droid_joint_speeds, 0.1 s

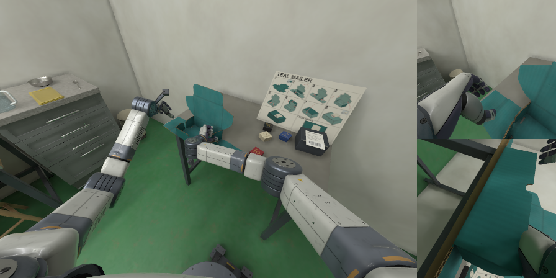R joints 64 -5 -89 62 -7 -82 20, 687 31 837, 53 -75 -38, 81 58 -1, 0, tips 17 36 106, 20 50 107, 6 46 62, -10 43 56, -22 41 51. L joints 45 25 -16 79 20 -63 53, 760 292 917, 42 -37 -83, -82 -55 -17, 44, tips 15 -17 125, 21 -76 125, 4 -76 125, -12 -76 122, -28 -79 109. Torso joints 624. Base. Head 6 44. Camera 127 9 1341, 72 8 -69, 11 -99 0

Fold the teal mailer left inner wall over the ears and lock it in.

[0.00, 0.00, 0.00, 0.00, 0.00, 0.00, 0.00, 1.00, 0.000, 0.000, 0.000, 0.000, 0.000, 0.000, 0.000, 0.000, 0.000, 0.000, 0.000, 0.000, 0.000, 0.000, 0.000, -0.04, -0.13, 0.15, 0.01, -0.42, -0.15, 0.60, 0.54, 0.000, 0.000, 0.000, 0.000, 0.000, 0.000, 0.000, 0.000, 0.000, 0.000, 0.000, 0.000, 0.000, 0.000, 0.000, 0.000, 0.000, 0.000, 0.00, 0.00, 0.00]
